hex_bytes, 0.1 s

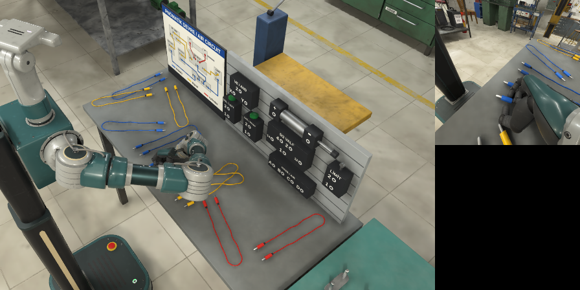R -222 1281 1010, -28 90 -33, -77 0 64, 10, tips 18 29 106, 18 64 107, 6 43 74, -10 40 66, -21 39 60. Base. Camera 1277, 0 74 67, 100 0 0

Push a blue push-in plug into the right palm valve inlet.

7FB800800800800800E4A800800800800800800800800800800800800800800800800800800
